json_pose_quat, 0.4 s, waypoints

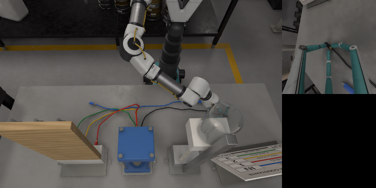R 549 248 795, 13 66 -74, -15 -73 -67, 19, tips 0 -16 199, 14 7 199, -14 6 199. Base. Camera 980 -196 1738, -50 -2 -87, -4 100 0
{"arm": {"position": [0.549, 0.248, 0.795], "rotation": [0.357, -0.929, 0.092, -0.034], "gripper": 0.019, "thumb": [0.000, -0.016, 0.199], "index": [0.014, 0.007, 0.199], "middle": [-0.014, 0.006, 0.199]}, "base": [0.000, 0.000, 0.000]}

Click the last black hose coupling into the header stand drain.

{"arm": {"position": [0.548, 0.248, 0.792], "rotation": [0.355, -0.930, 0.092, -0.034], "gripper": 0.008, "index": [-0.009, -0.005, 0.191], "middle": [0.009, -0.004, 0.191]}}
